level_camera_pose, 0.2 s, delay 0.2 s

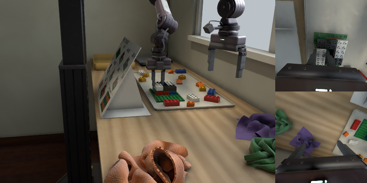R 298 199 908, 0 100 0, -54 0 84, 110. L 99 339 1245, 0 100 0, 99 0 13, 30. Base. Camera 394, 0 29 96, 100 -1 0
R575550477500600500446500584110 L525585561500600500599500513030 B500500500

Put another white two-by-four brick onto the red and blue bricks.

R574550477 L525587561500600500599500513000
